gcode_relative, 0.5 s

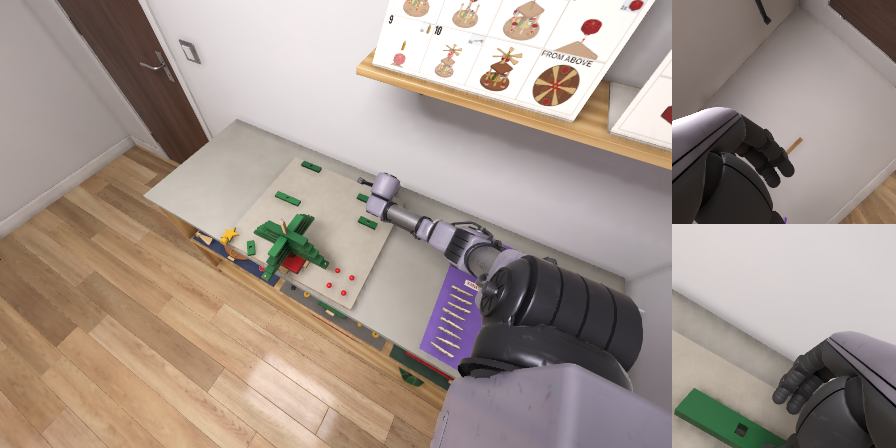R 370 -705 77, 14 0 -99, 0 -100 0, 36, tips 15 22 124, 23 72 125, 5 72 125, -11 40 66, -27 38 59. L 478 295 345, 69 8 -72, -73 12 -67, 42, tips 15 -18 124, 23 -76 125, 5 -75 125, -13 -76 122, -34 -76 109. Base. Head -60 58. Camera 194 -60 894, 27 -46 -84, -87 -50 0

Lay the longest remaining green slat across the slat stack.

T1 G91 G1 X2.0 Y0.5 Z-24.0
